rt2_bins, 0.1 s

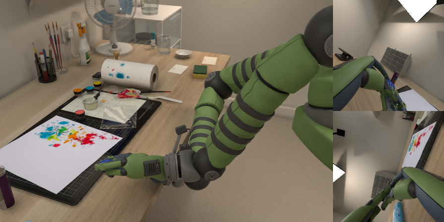R 675 -303 112, 89 32 33, 37 -93 -8, 14, tips 15 23 147, 15 66 147, 6 38 66. L 675 -314 123, 50 -77 -39, -86 -38 -35, 23, tips 16 -13 147, 15 -66 145, 7 -37 66. Camera 821 330 646, -37 -78 -50, -90 43 1

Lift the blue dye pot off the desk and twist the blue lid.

0 128 128 128 128 128 128 255 127 121 129 127 135 131 128 128 130 128 128 128 128 131 130 238 129 126 128 128 130 128 128 128 128
